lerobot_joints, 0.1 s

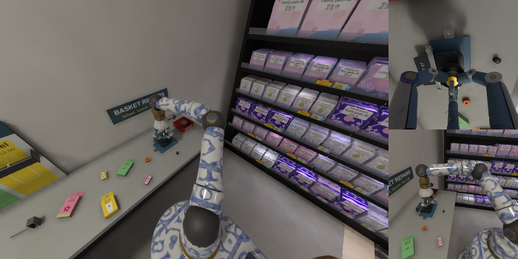R joints 63 62 81 83 -62 85 -127, 551 -192 69, 1 -1 -100, -81 59 -1, 16, tips 0 -19 132, 13 8 131, -13 7 131. Torso joints 479. Base. Camera -1 91 651, 53 -53 -66, -71 -71 0
{"j1.pos": 62.7, "j2.pos": 62.2, "j3.pos": 80.7, "j4.pos": 82.9, "j5.pos": -61.9, "j6.pos": 84.9, "j7.pos": -127.2, "grip.pos": 11, "thumb_x.pos": 0.0, "thumb_y.pos": -18.7, "thumb_z.pos": 131.7, "index_x.pos": 12.6, "index_y.pos": 7.9, "index_z.pos": 131.4, "middle_x.pos": -12.7, "middle_y.pos": 7.1, "middle_z.pos": 131.0, "t1.pos": 478.6, "forward.pos": 0.0, "left.pos": 0.0, "turn_left.pos": 0.0}

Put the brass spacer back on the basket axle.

{"j1.pos": 62.7, "j2.pos": 62.1, "j3.pos": 80.5, "j4.pos": 82.9, "j5.pos": -61.8, "j6.pos": 84.8, "j7.pos": -126.2, "grip.pos": 1, "thumb_x.pos": 0.0, "thumb_y.pos": -15.7, "thumb_z.pos": 129.7, "index_x.pos": 8.6, "index_y.pos": 4.9, "index_z.pos": 128.4, "middle_x.pos": -9.7, "middle_y.pos": 5.1, "middle_z.pos": 129.0, "t1.pos": 478.6, "forward.pos": -0.1, "left.pos": -0.1, "turn_left.pos": 0.0}
